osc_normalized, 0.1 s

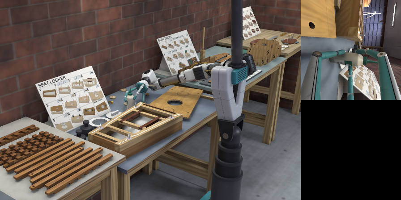R 652 -3 74, -25 94 -24, 42 33 85, 50, tips 0 -28 198, 23 13 198, -35 18 200. Base. Camera -725 1713 971, 54 -75 -37, -81 -59 1

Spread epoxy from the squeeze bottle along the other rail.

[0.000, 0.000, 0.000, 0.000, 0.000, 0.000, 0.60, 0.000, -0.014, -0.001, 0.017, 0.005, 0.006, -0.041, 0.012, 0.009, 0.000, 0.000, 0.000]
